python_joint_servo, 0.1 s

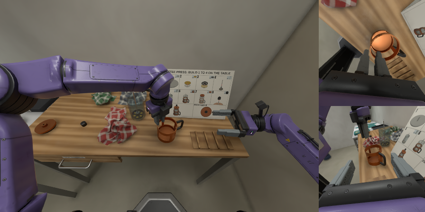R joints 150 110 33 118 -8 -78 127, 412 -257 1025, 17 97 -17, 98 -18 0, 94. L joints 134 16 65 99 104 90 77, 426 0 1019, 0 0 -100, 57 -82 0, 18. Torso joints 684. Base. Head 0 45. Camera 132 0 1404, 71 0 -71, 0 -100 0
right.servo_j([2.617, 1.918, 0.575, 2.059, -0.139, -1.362, 2.217])
right.gripper.move(0.094)
left.servo_j([2.336, 0.277, 1.133, 1.736, 1.817, 1.579, 1.342])
left.gripper.move(0.018)
torso.move(0.684)
base.move(0.000, 0.000, 0.000)
head.move(0.001, 0.787)

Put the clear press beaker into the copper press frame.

right.servo_j([2.617, 1.917, 0.575, 2.059, -0.139, -1.361, 2.216])
left.servo_j([2.343, 0.298, 1.121, 1.727, 1.812, 1.596, 1.305])
head.move(0.003, 0.786)
